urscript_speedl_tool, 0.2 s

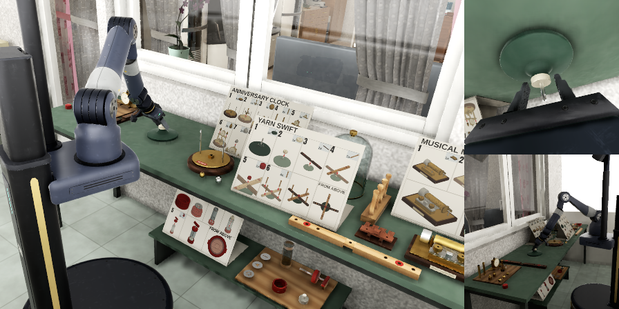R -288 743 1781, 39 80 45, -76 1 65, 52. Base. Camera 1529, 3 44 90, 100 -6 0

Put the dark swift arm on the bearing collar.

speedl(in_tool([-0.002, 0.006, -0.106, 0.00, 0.00, 0.00]), a=5)
rq_move(133)
set_base([0.000, 0.000, 0.00])
